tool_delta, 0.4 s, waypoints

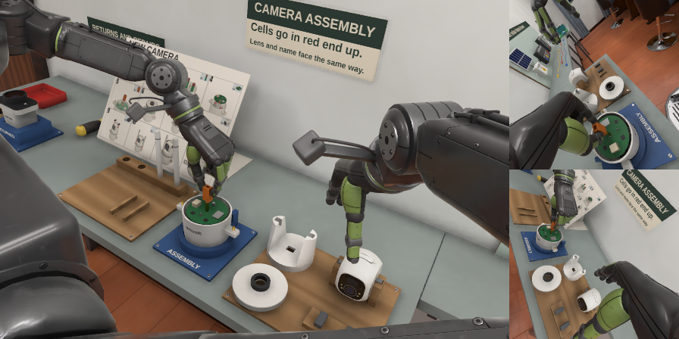R 151 369 433, 0 100 -1, -4 1 100, 96, tips 15 -12 123, 21 106 124, 4 106 125, -13 107 122, -28 104 102. L -57 475 641, 0 100 0, -85 0 52, 3, tips 15 -35 124, 16 -61 125, 7 -44 63, -10 -42 56, -22 -41 51. Base. Camera 608, 4 55 83, 100 -7 0

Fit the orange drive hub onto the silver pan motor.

R500500500 L500501501500500500497t501488497i502511496m500500500r500500500l501501501 B500500500
